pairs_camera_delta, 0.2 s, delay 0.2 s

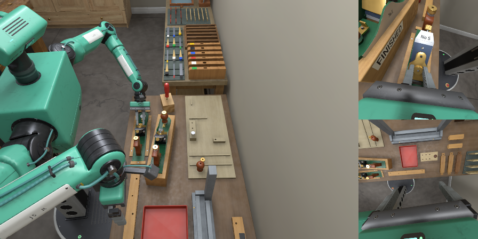R -146 199 614, 1 65 76, 12 75 -65, 110. L -222 19 1373, 0 100 8, -100 1 -6, 24. Base. Camera 1116, -1 -65 -76

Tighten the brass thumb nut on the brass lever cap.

R: position x=+0 y=+0 z=+0 | L: position x=+2 y=+0 z=+1 rotation rx=+0.4 ry=+50.5 rz=+3.7 grip=-5 | base forward=+0 left=+0 turn_left=+0.0
